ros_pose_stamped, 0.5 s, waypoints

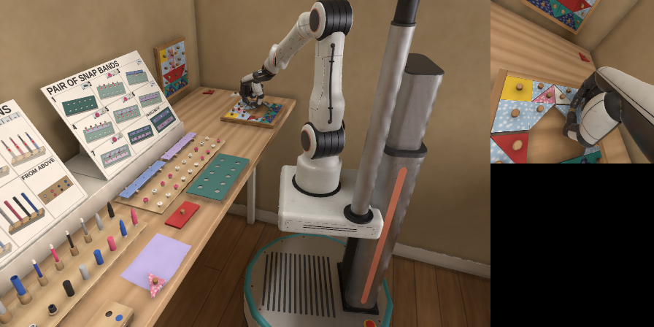R 343 -455 22, 3 -3 -100, 74 -67 4, 0, tips 24 51 154, 26 81 157, 9 62 99, -14 58 88, -30 56 80. Base. Camera 192 991 640, 10 -84 -54, -99 -12 0
pose: {position: {x: 0.3433, y: -0.4555, z: 0.0220}, orientation: {x: 0.913, y: 0.408, z: 0.008, w: 0.021}}
gripper: {position: 0.0000}
thumb: {thumb_x: 0.0242, thumb_y: 0.0510, thumb_z: 0.1544}
index: {index_x: 0.0256, index_y: 0.0810, index_z: 0.1570}
middle: {middle_x: 0.0092, middle_y: 0.0618, middle_z: 0.0988}
ring: {ring_x: -0.0137, ring_y: 0.0583, ring_z: 0.0878}
little: {little_x: -0.0303, little_y: 0.0564, little_z: 0.0795}
base: {forward: 0.0000, left: 0.0000, turn_left: 0.000}

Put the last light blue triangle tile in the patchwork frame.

pose: {position: {x: 0.3475, y: -0.4611, z: 0.0188}, orientation: {x: 0.913, y: 0.408, z: 0.008, w: 0.022}}
gripper: {position: 0.0002}
thumb: {thumb_x: 0.0244, thumb_y: 0.0523, thumb_z: 0.1538}
index: {index_x: 0.0258, index_y: 0.0796, index_z: 0.1560}
middle: {middle_x: 0.0090, middle_y: 0.0619, middle_z: 0.0989}
ring: {ring_x: -0.0138, ring_y: 0.0580, ring_z: 0.0884}
little: {little_x: -0.0296, little_y: 0.0564, little_z: 0.0798}
